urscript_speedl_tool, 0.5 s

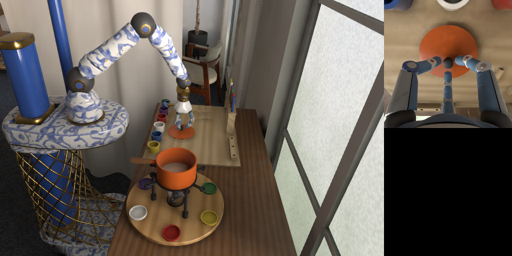R -14 784 1238, -1 100 -1, 54 1 84, 33, tips 0 -24 146, 22 12 146, -21 12 146. Base. Camera 840, 3 54 84, 100 -5 0

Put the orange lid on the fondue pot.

speedl(in_tool([0.001, 0.000, 0.013, 0.00, 0.00, 0.00]), a=5)
rq_move(224)
set_thumb([0.000, 0.009, 0.001])
set_index([-0.009, -0.005, 0.000])
set_middle([0.009, -0.005, 0.000])
set_base([0.000, 0.000, 0.000])
